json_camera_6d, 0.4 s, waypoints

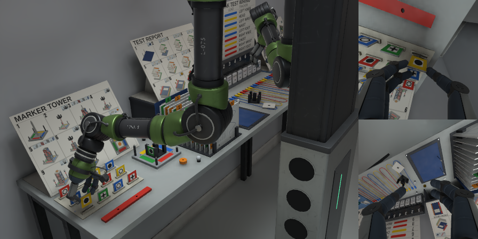R 355 -250 1534, -9 75 65, -86 27 -43, 49, tips 0 -34 145, 12 33 146, -12 33 146. L -296 232 1099, -14 79 59, -46 47 -75, 30, tips 0 23 144, 12 -28 147, -12 -19 145. Base. Camera 715, -6 -90 -43
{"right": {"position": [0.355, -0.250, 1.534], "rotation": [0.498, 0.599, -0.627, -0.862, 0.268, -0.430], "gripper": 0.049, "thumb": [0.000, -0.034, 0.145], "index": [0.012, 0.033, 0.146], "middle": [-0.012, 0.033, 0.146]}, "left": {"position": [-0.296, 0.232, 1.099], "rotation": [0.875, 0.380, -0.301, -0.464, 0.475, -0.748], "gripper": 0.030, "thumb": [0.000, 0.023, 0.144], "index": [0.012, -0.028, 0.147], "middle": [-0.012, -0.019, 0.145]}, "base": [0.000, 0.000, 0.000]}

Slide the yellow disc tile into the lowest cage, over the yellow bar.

{"right": {"position": [0.355, -0.250, 1.534], "rotation": [0.498, 0.599, -0.627, -0.863, 0.267, -0.430], "gripper": 0.049, "thumb": [0.000, -0.034, 0.145], "index": [0.012, 0.032, 0.146], "middle": [-0.012, 0.032, 0.146]}, "left": {"position": [-0.290, 0.169, 1.114], "rotation": [0.944, 0.291, 0.153, -0.058, 0.606, -0.794], "gripper": 0.015, "thumb": [0.000, 0.017, 0.143], "index": [0.012, -0.018, 0.145], "middle": [-0.012, -0.019, 0.144]}, "base": [0.000, 0.000, 0.000]}
